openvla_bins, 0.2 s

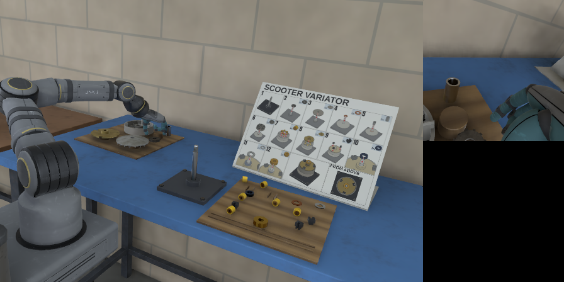R -202 -31 1305, -12 71 69, 99 2 16, 33, tips 13 8 105, 13 71 106, 5 37 62. Base. Camera 456, 9 -94 -32

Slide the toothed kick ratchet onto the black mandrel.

126 136 136 128 128 128 107 128 128 128 128 128 128 128 128 128 128 128 128
